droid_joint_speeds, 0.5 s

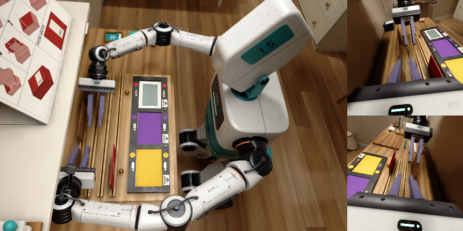R joints 85 23 -74 65 -56 62 -60, 593 49 135, 4 84 -54, 100 1 9, 26. L joints 99 33 -107 42 -18 81 -91, 624 156 136, 3 -85 -53, -100 1 -6, 26. Torso joints 217. Base. Camera 400 493 1018, -10 -48 -87, -99 3 10

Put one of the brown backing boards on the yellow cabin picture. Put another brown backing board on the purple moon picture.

[0.11, -0.52, 0.09, -1.14, 0.11, 0.42, -0.46, 0.80, -0.13, -0.43, 0.04, -0.87, 0.02, 0.41, -0.11, 0.80, 0.000, 0.000, 0.000, 0.000]
